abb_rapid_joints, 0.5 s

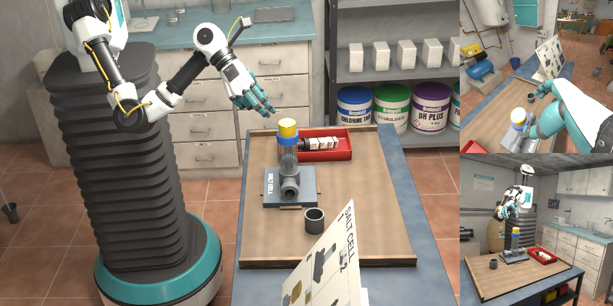R joints 21 37 113 1 -99 97, 497 -477 303, 58 4 -82, 6 -100 0, 70, tips 15 4 124, 24 89 125, 6 89 125, -10 40 66, -21 39 59. Torso joints 436. Base. Camera 439 -1656 949, -3 83 -56, 99 -2 -10
MoveAbsJ [20.8,36.9,112.7,0.6,-99.3,96.6], vmax, fine, tool0;
g_MoveTo 70.0;
Set_thumb [15.3,4.2,124.1];
Set_index [23.6,89.2,125.4];
Set_middle [6.3,89.2,125.5];
Set_ring [-9.9,40.2,65.9];
Set_little [-21.1,39.4,59.5];
Set_torso [436.1];
Set_base [0.0,0.0,0.0];

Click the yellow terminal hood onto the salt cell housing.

MoveAbsJ [20.2,43.1,118.3,7.0,-104.2,100.0], vmax, fine, tool0;
g_MoveTo 69.8;
Set_thumb [15.3,4.1,124.1];
Set_index [23.6,89.6,125.6];
Set_middle [6.3,89.0,125.5];
Set_ring [-10.1,40.0,65.8];
Set_little [-20.9,39.5,59.7];
Set_base [0.0,0.2,0.0];
